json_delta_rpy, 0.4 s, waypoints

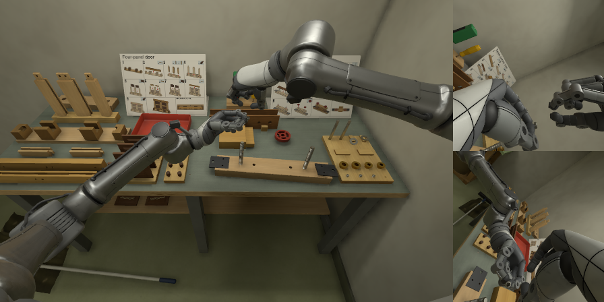R 652 56 1156, 34 4 -94, 10 99 8, 9, tips 17 33 123, 18 69 124, 6 47 80, -11 43 71. L 643 53 1110, -12 -95 27, -99 13 1, 0, tips 19 -46 122, 19 -60 124, 7 -47 73, -11 -44 65. Base. Head 11 46. Camera 136 16 1510, 68 13 -72, 18 -98 0

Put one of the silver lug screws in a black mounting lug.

{"right": {"position": {"x": -0.1, "y": 0.7, "z": -0.2}, "thumb": {"thumb_x": 0.0, "thumb_y": -0.1, "thumb_z": 0.0}, "index": {"index_x": -0.3, "index_y": -0.4, "index_z": 0.2}, "middle": {"middle_x": -0.1, "middle_y": 0.0, "middle_z": 0.1}, "ring": {"ring_x": -0.1, "ring_y": 0.4, "ring_z": -0.3}}, "left": {"position": {"x": 0.4, "y": -2.0, "z": 0.0}, "rotation": {"roll": -8.0, "pitch": 1.3, "yaw": -0.1}, "thumb": {"thumb_x": 1.0, "thumb_y": -3.6, "thumb_z": -1.5}, "index": {"index_x": 0.2, "index_y": 3.6, "index_z": -1.8}, "middle": {"middle_x": 0.0, "middle_y": -0.1, "middle_z": 0.3}, "ring": {"ring_x": 0.0, "ring_y": 0.0, "ring_z": 0.1}}, "base": {"forward": 0.0, "left": 0.4, "turn_left": 0.0}}
